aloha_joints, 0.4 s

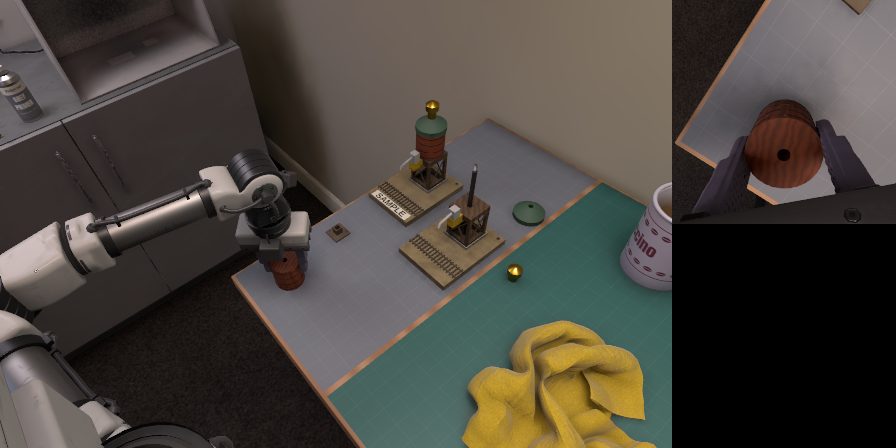R joints -109 95 89 120 -91 -86 121, 532 331 45, 6 6 -100, 74 -67 0, 53. Torso joints 686. Base. Camera 335 -157 699, 36 57 -74, 77 -63 -10
[-1.897, 1.667, 1.546, 2.087, -1.592, -1.500, 2.115, 0.48, 0.686, 0.000, 0.000, 0.000]

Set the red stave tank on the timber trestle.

[-1.832, 1.707, 1.466, 2.052, -1.666, -1.557, 2.097, 0.46, 0.686, 0.000, 0.000, 0.000]
